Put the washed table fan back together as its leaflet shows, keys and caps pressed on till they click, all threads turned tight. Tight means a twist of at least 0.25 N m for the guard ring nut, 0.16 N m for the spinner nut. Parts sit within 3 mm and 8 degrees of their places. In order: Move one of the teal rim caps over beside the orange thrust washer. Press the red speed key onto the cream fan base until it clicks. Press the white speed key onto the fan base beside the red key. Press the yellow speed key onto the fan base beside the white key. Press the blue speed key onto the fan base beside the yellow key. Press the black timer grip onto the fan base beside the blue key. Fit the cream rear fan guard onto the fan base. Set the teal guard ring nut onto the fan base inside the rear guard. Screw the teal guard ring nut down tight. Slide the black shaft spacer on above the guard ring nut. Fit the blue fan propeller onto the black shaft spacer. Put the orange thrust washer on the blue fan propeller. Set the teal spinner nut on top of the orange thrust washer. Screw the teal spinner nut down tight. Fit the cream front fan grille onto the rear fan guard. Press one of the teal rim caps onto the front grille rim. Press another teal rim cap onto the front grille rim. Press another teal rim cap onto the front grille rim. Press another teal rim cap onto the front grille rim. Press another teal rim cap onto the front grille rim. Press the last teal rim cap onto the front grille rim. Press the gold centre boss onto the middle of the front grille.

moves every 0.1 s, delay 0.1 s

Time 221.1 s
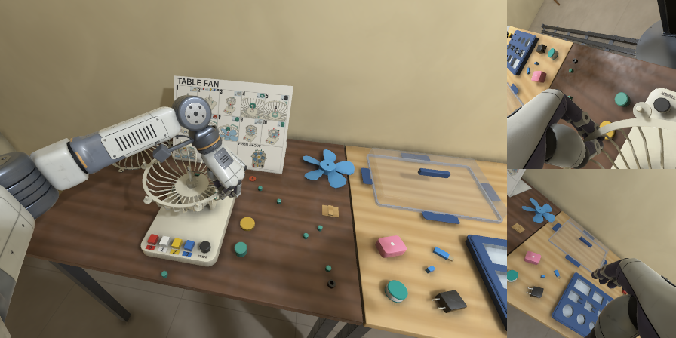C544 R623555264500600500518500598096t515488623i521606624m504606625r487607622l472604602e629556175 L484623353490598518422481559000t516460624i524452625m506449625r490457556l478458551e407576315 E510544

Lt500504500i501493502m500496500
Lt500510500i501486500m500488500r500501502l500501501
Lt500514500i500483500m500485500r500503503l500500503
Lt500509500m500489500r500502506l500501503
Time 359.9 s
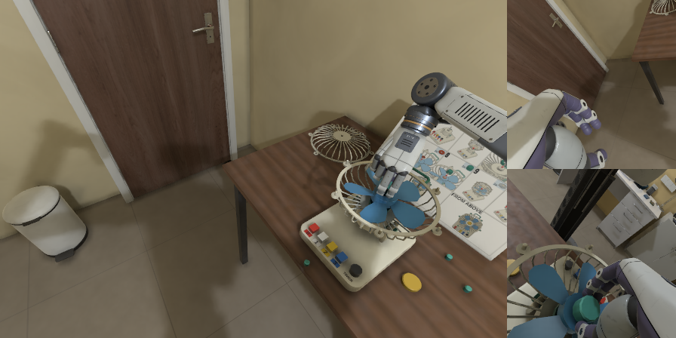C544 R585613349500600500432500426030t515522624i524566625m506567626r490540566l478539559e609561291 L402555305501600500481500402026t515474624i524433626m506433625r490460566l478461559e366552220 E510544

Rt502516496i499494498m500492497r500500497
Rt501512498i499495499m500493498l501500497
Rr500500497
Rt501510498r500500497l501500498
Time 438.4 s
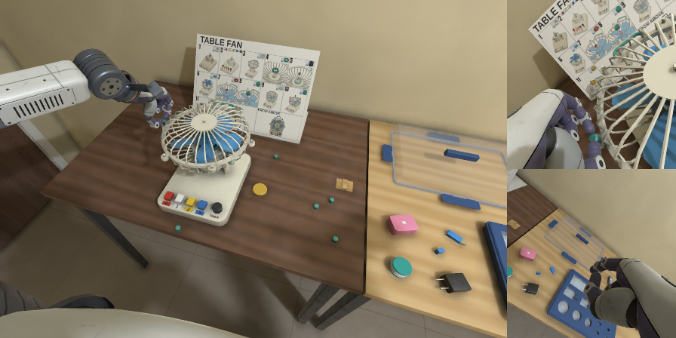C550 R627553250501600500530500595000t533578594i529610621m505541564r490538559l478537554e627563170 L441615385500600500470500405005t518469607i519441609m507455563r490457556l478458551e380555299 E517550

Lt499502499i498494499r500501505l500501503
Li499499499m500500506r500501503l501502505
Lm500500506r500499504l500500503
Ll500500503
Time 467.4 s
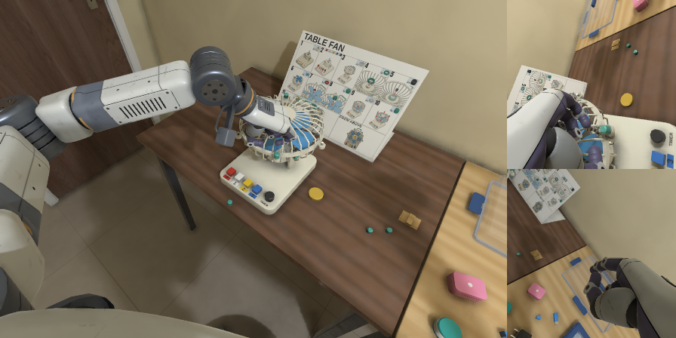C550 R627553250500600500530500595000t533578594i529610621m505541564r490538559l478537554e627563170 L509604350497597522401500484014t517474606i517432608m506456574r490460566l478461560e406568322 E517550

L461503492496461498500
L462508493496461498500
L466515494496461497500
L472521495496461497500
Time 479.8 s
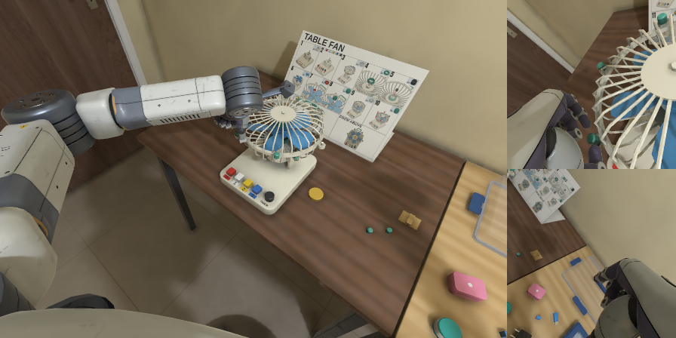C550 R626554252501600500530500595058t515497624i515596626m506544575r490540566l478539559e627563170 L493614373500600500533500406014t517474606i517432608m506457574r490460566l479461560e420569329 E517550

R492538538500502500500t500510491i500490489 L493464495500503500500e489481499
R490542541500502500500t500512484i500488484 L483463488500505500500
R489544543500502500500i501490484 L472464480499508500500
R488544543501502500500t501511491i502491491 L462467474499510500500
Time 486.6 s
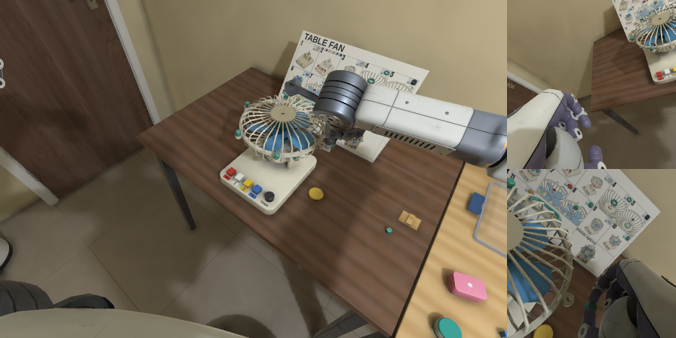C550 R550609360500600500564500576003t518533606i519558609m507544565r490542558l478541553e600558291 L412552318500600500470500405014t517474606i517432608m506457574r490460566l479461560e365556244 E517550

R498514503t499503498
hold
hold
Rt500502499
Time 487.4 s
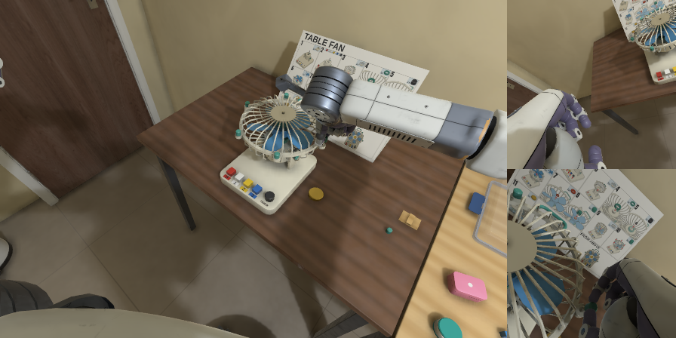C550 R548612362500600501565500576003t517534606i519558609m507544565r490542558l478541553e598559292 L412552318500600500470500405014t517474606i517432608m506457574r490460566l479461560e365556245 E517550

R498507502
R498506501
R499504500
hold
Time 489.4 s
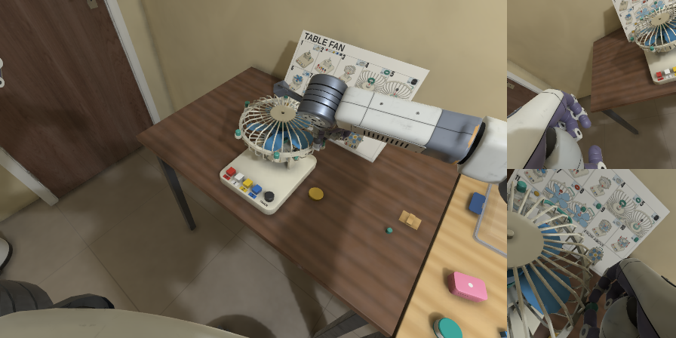C550 R547616362500600500565500576003t516534607i518557609m507545563r490543556l478542551e597561292 L412552318500600500470500405014t517474606i517432608m506457574r490460566l479461560e365556245 E517550

Rt502514492i501485490
Rt503516491i498486490
Ri501485489
Rt504511494i501488492
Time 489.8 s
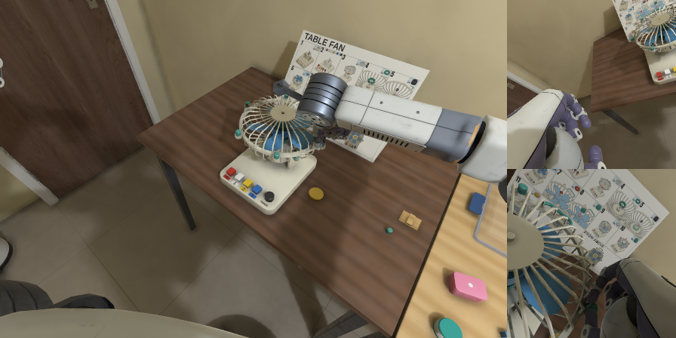C550 R547615362500600500565500576002t515534607i520556609m507545563r490543556l478542551e597561292 L412552318500600500470500405014t517474606i517432608m506457574r490460566l479461560e365556245 E517550

Rt501503498i501496498
Rt499499500i500501500
Rt498496500i499504500
Rt499494500i500507499m500500501
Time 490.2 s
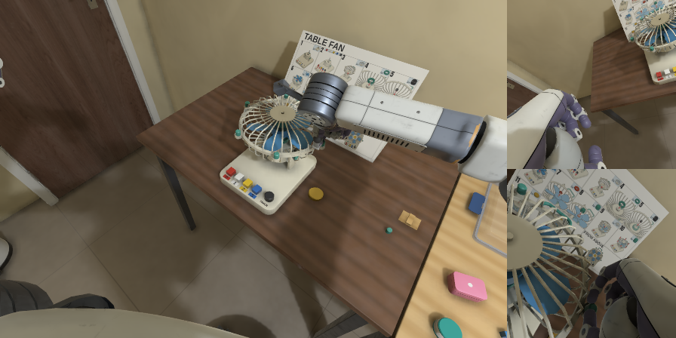C550 R547615362500600500565500576003t516533607i520556610m507545563r490543556l478542551e597561292 L412552318500600500470500405014t517474606i517432608m506457574r490460566l479461560e365556245 E517550

Rt500490500i499512499m500499505r500500503l500500503
Rt501496500i498508499m500499506r500497506l501498505
Rt502499499m500500506r500499504l501497506
Ri498500499m500500506r500498505l500499503
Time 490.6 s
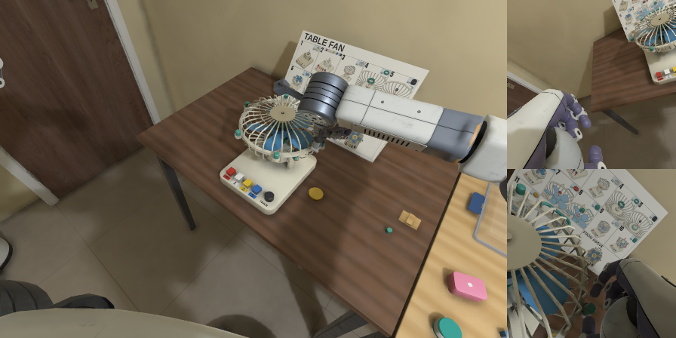C550 R547615362500600500565500576017t515524607i519567608m507544567r490542559l478541554e597561292 L412552318500600500470500405014t517474606i517432608m506457574r490460566l479461560e365556245 E517550

Rm500499505r500499505l500500502
Rr500498503l500500502
Rr500500502l501499502
Rm500500501
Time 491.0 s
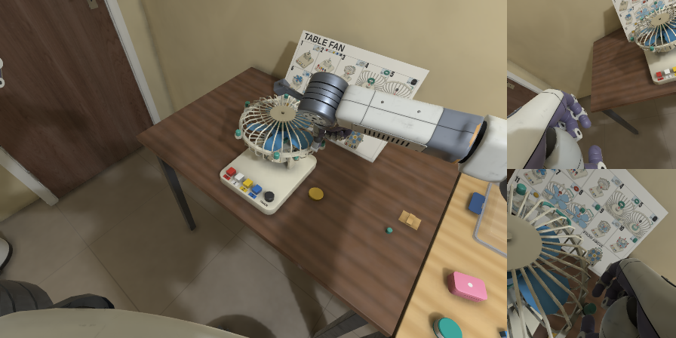C550 R547615362500600500565500576015t517526606i517567608m507543573r490540565l478540558e597561292 L412552318500600500470500405014t517474606i517432608m506457574r490460566l479461560e365556245 E517550

hold
R501494499l500500501
R502484498e502488500
R511484491500498500500
R523494481500495500500
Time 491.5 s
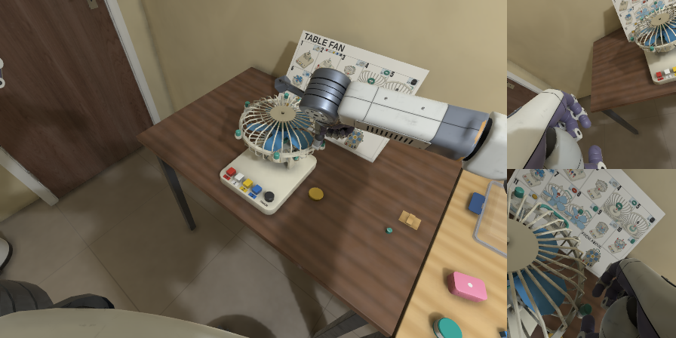C550 R548612362500600500565500576015t517526606i517567608m507543574r490540566l478539560e598560292 L412552318500600500470500405014t517474606i517432608m506457574r490460566l479461560e365556245 E517550

R535509471500492500500
R541516467500490500500
R543518466500490500500e547505460
R543518465499490500500e545504456
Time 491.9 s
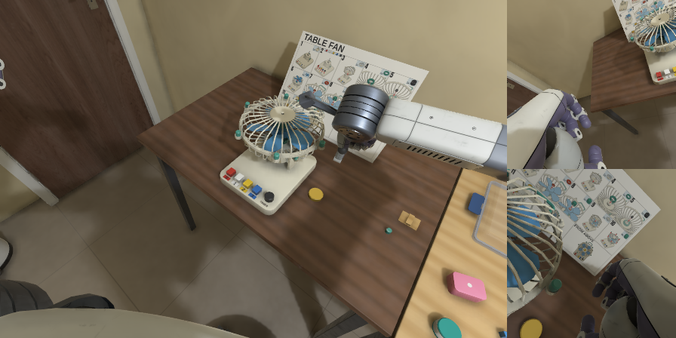C550 R560615351500600501557499582015t517526606i517567608m507543574r490540566l478539560e611560283 L412553318500600500470500405014t517474606i517432608m506457574r490460566l479461560e365556245 E517550

R541518465499490500500e542503453
R542519465499489500500e540503449
R542520466500489500500e536502447
R542522467500488500500
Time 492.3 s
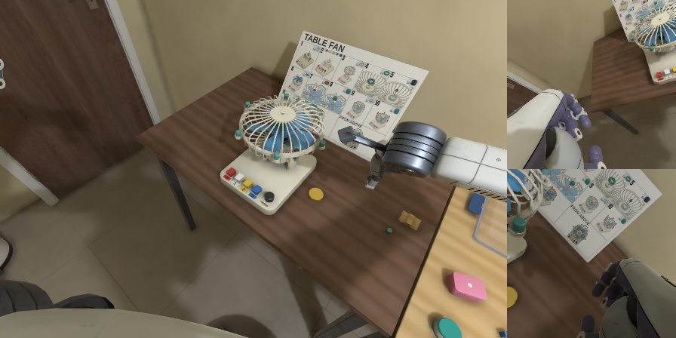C550 R576621338500600500545500589015t517526606i517567608m507543574r490540566l478539560e627561265 L412552318500600500470500405014t517474606i517432608m506457574r490460566l479461560e365556245 E517550

R540525468500488500500
R538530469500489500500
R531536474500489501500
R521544482500490501500
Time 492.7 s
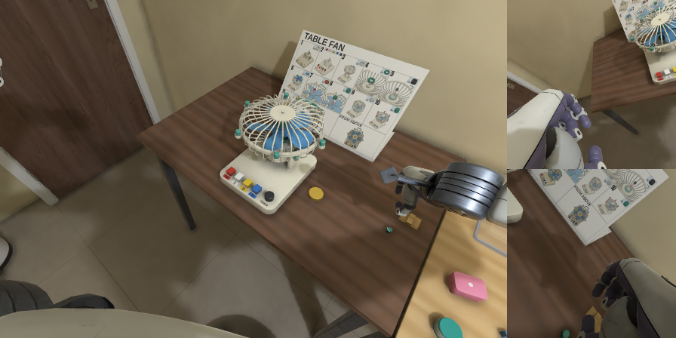C550 R592632325500600500530500595015t517526606i517567608m507543574r490540566l478539560e639563241 L412552318500600500470500405014t517474606i517432608m506457574r490460566l479461560e365556245 E517550

R512546491500491500500e501511489
R505542497500493500500
R501529499500495500500
hold
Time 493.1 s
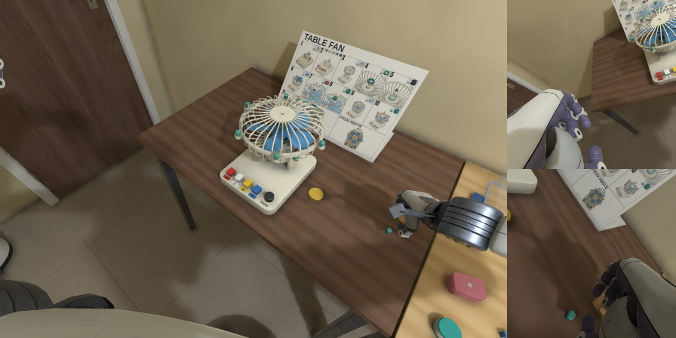C550 R595649323500600500520500598015t517526606i517567608m507543574r490540566l478539560e638568238 L412553318500600500470500405014t517474606i517432608m506457574r490460566l479461560e365556245 E517550

R500504500
hold
hold
R499510500
R497521499500501500500
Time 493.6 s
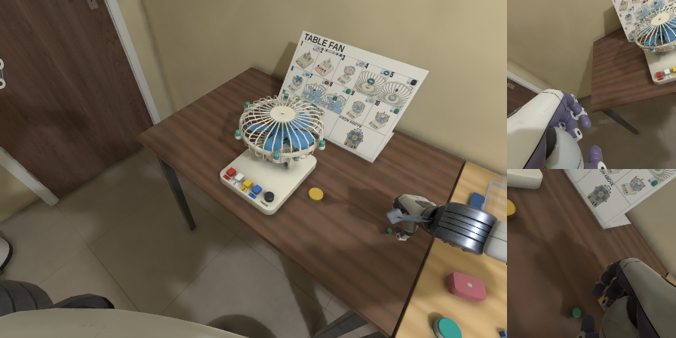C550 R595650323500600500519500598015t517526606i517567608m507543574r490540566l478539560e638569238 L412552318500600500470500405014t517474606i517432608m506457574r490460566l479461560e365556245 E517550

R497527499
R498523500
R500514500
hold
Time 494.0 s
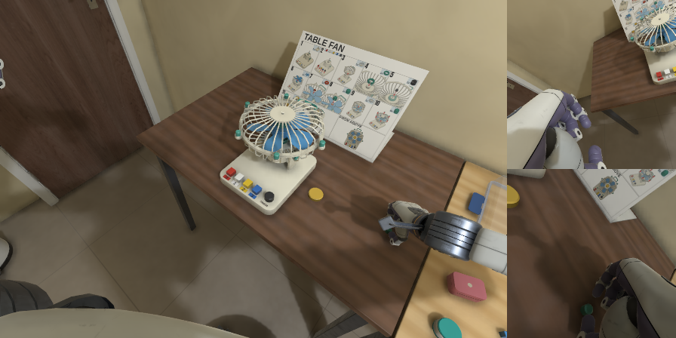C550 R594658322500600500520500598015t517526606i517567608m507543574r490540566l478539560e637574240 L412552318500600500470500405014t517474606i517432608m506457574r490460566l479461560e365556245 E517550

R500501500
Rt500505500i500495500
hold
hold
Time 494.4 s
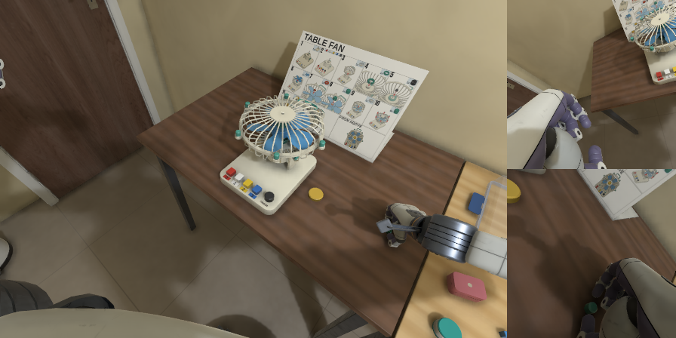C550 R594659323500600500520500598013t517527606i517566608m507543574r490540566l478539560e637574240 L412552318500600500470500405014t517474606i517432608m506457574r490460566l479461560e365556245 E517550

Ri501495500
Rt500501500i500495500
Rt501502500i501495500
Rt500503500i500495500
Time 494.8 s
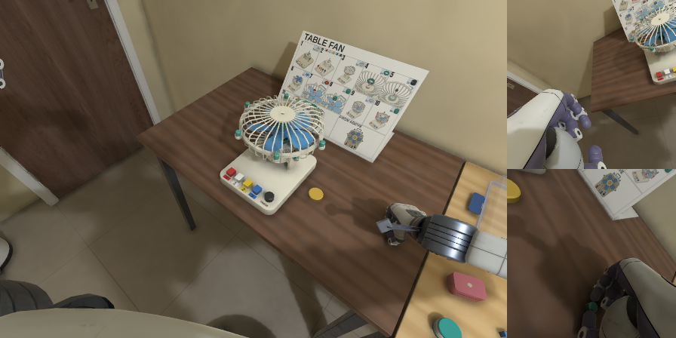C550 R594659322500600500520500598005t517531606i518559608m507543574r490540566l478539560e637574240 L412552318500600500470500405014t517474606i517432608m506457574r490460566l479461560e365556245 E517550

Ri500497500
Rt500501499i500498498m500500499l501500499
Rt501504497i501495496m500500497r500500497l501500497
Rt501507496i501493495
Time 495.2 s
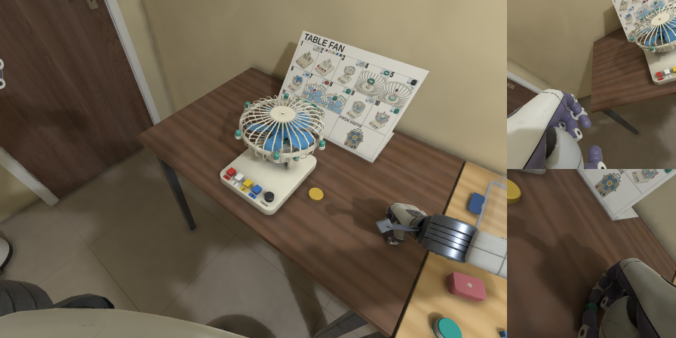C550 R594659323500600500520500598003t517532607i518558608m507543574r490540566l479539560e637574240 L412552318500600500470500405014t517474606i517432608m506457574r490460566l479461560e365556245 E517550

Rm500500497r500500497l501500497
Rt500507497i502492496m500500497r500500497l501500498
Rt500506498i501492497m500500497l500500498
Rt500503499i501495498m500500497r500500497l500500498
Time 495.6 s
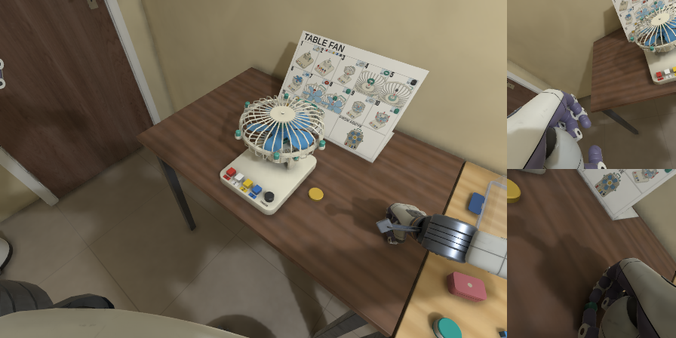C550 R594659322500600500520500598002t518534606i518558608m507544570r490540562l479539556e637574240 L412552318500600500470500405014t517474606i517432608m506457574r490460566l479461560e365556245 E517550

Rt500502499m500500497r500500497l500500498
R500496500m500500497r500501498l500501498
R500487500499499500500m500501498
R498476504500498500500l500501499
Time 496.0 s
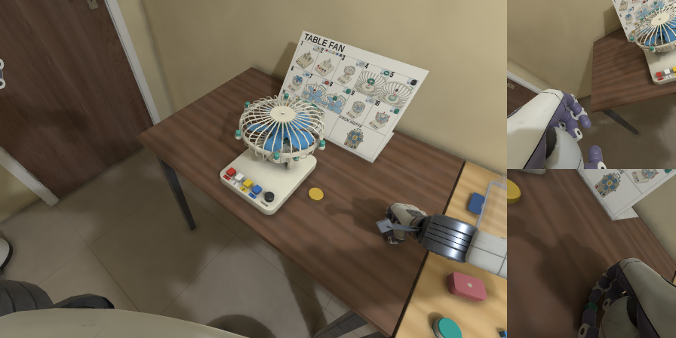C550 R594658322500600500520500598002t518533606i518558608m507544566r490540559l479540553e637573240 L412552318500600500470500405014t517474606i517432608m506457574r490460566l479461560e365556245 E517550

R493467512500497500500r499502499e501484508
R486465523500495500500t500503498e498483518
R480465534500492500500m500500499e493484529
R476468541499490500500l500501499e489486535
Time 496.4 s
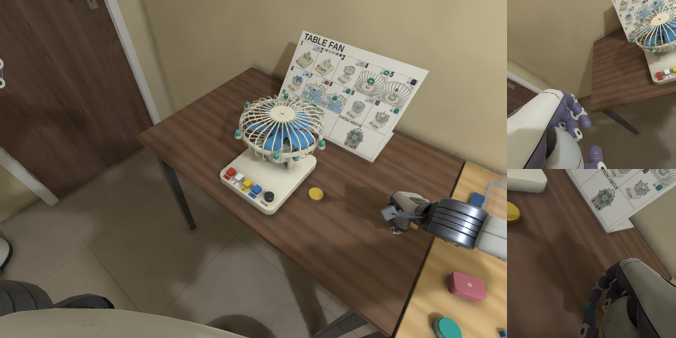C550 R592648327500600500517500599003t518533606i518558608m507545565r490542558l478541553e637568242 L412552318500600500470500405014t517474606i517432608m506457574r490460566l479461560e365556245 E517550

R474470545500489500500r500501499e485487539
R473470546500489500500m500500499
R473472545500490500500
R474472545500491500500r500500499
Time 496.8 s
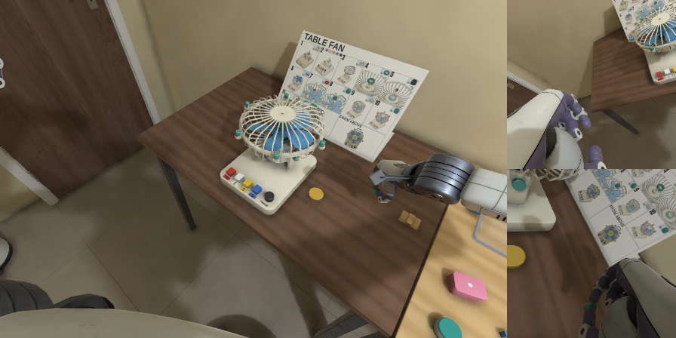C550 R583637342500600500503500600003t518533606i518558608m507545564r490543557l478542552e632563256 L412552318500600500470500405014t517474606i517432608m506457574r490460566l479461560e365556245 E517550

R473472545501492500500
R474472545501492500500
R473472545501491500500e471487536
R474472546500491500500e469487534
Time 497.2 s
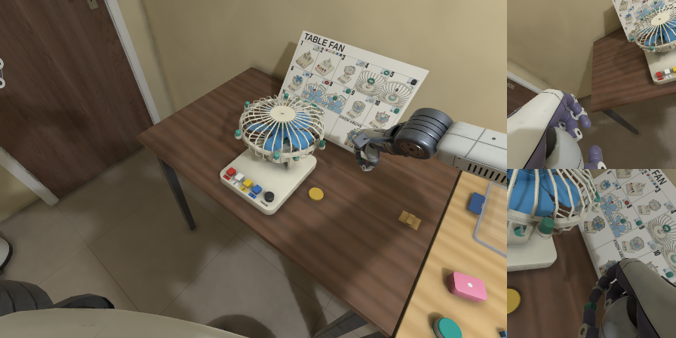C550 R572625361500600500491500600003t518533606i518558608m507545564r490543556l478542551e621558273 L412552318500600500470500405014t517474606i517432608m506457574r490460566l479461560e365556245 E517550

R473472546500491500500e466489533
R474473545500491500500e464493531
R473473545501489500500t500504498i501494497e461495530
R474475545501489500500t500505497i501493496e455498531
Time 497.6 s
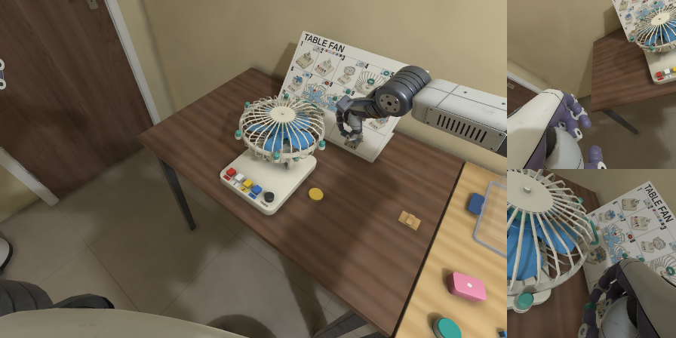C550 R563616376500600499480501598003t518533606i518558608m507545564r490543556l478542551e611556283 L412553318500600500470500405014t517474606i517432608m506457574r490460566l479461560e365556245 E517550

R474480543501491500500t500506497i502492495m500501499
R480491534501494500500l500500499
R489508519501496500500t500507497i502491495
R498515507
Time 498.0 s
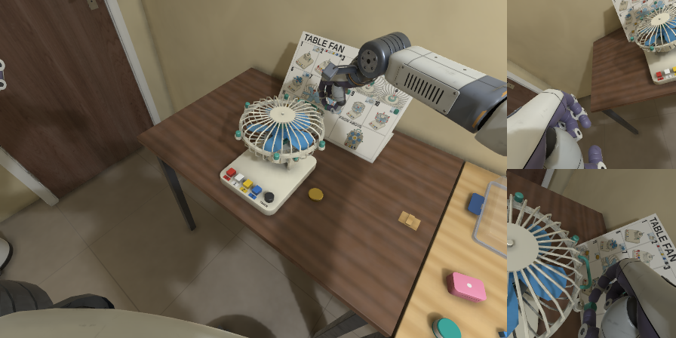C550 R553609393500600500468500595003t518534606i519558608m507545563r490543556l478542551e592557295 L412553318500600500470500405014t517474606i517432608m506457574r490460566l479461560e365556244 E517550

R501511501t500505497i500492496
Rt500503498i500495497
R500501499t500502499m500499501l501500501
Rr500500501
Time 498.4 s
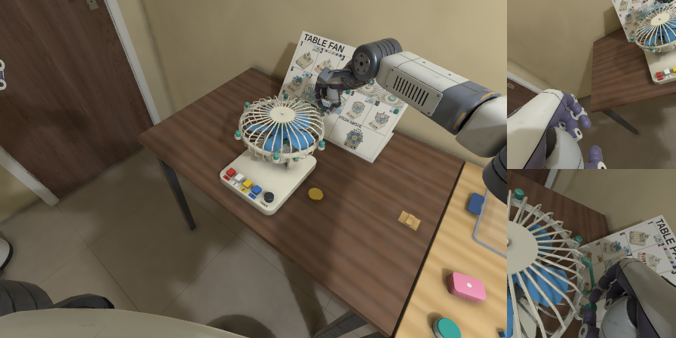C550 R553613394500600500467500594003t517533606i518558608m507546563r490543556l478542551e591559295 L412553318500600500470500405014t517474606i517432608m506457574r490460566l479461560e365556244 E517550

Rm500499502
Rl500499501
hold
hold
R501499500
